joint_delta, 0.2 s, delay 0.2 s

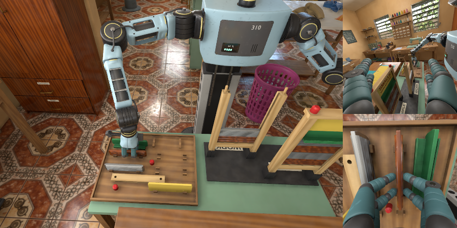R joints 92 73 -124 94 -96 59 24, 423 -435 823, 0 -6 -100, -100 1 0, 13, tips 19 -15 129, 19 14 129, -19 15 129, -19 -14 130. L joints 7 45 56 118 -45 96 -128, 315 322 1295, 35 -93 -7, -92 -33 -22, 112, tips 19 66 131, 19 -66 131, -19 -66 131, -19 66 131. Torso joints 731. Base. Camera 890 -250 1556, -69 -2 -73, -4 100 1

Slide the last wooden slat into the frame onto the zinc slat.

R498499500499499497500498t500501502i500500502m500499502r500500502 B500500500
